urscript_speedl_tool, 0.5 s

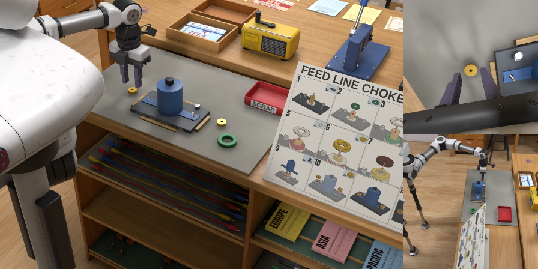R -190 874 1353, 0 100 1, 86 0 -51, 36. Base. Camera 929, 1 62 78, 100 -2 0

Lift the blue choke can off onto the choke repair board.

speedl(in_tool([-0.011, 0.072, -0.186, 0.00, 0.00, 0.00]), a=5)
rq_move(161)
set_base([0.000, 0.000, 0.000])
